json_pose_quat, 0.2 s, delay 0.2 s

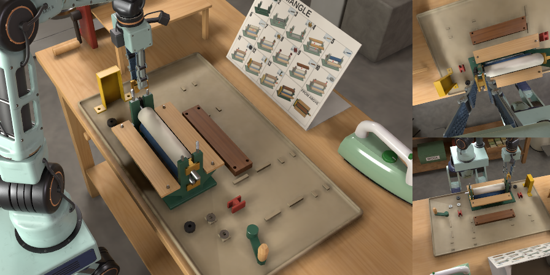R 393 212 245, 1 0 -100, -1 -100 0, 25. Base. Camera -9 -695 1112, 37 55 -75, 83 -56 0
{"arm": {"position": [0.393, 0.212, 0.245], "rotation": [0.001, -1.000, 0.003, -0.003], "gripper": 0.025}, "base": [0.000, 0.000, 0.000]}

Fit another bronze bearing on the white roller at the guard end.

{"arm": {"position": [0.392, 0.211, 0.222], "rotation": [-0.001, -1.000, 0.003, 0.000], "gripper": 0.000}}
